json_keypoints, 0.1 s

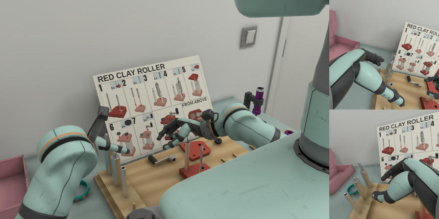R 460 -83 170, 14 84 -53, 99 -17 1, 18, tips 12 18 104, 12 61 105, 5 36 62. L 424 78 236, 24 -80 -56, -90 -40 18, 81, tips 13 10 103, 18 -89 104, 3 -89 105. Base. Camera -91 240 614, 76 -45 -48, -51 -86 0
{"right": {"points": [442.7, -183.2, 233.9, 441.3, -79.7, 170.3, 478.8, -86.0, 170.6], "thumb": [12.4, 17.9, 104.4], "index": [12.5, 60.7, 105.2], "middle": [5.4, 36.3, 62.1]}, "left": {"points": [395.6, 173.8, 303.2, 378.6, 58.4, 245.6, 469.1, 98.1, 227.0], "thumb": [12.7, 10.3, 103.3], "index": [17.8, -89.0, 104.3], "middle": [3.4, -89.5, 105.3]}, "base": [0.0, 0.0, 0.000]}

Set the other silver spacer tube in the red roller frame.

{"right": {"points": [430.5, -137.6, 217.5, 436.0, -33.5, 155.1, 473.3, -42.5, 155.1], "thumb": [12.2, 17.7, 104.4], "index": [12.4, 60.6, 105.2], "middle": [5.4, 36.4, 61.6]}, "left": {"points": [395.2, 173.8, 303.4, 378.2, 58.4, 245.7, 468.7, 98.2, 227.3]}, "base": [-0.1, 0.1, 0.000]}
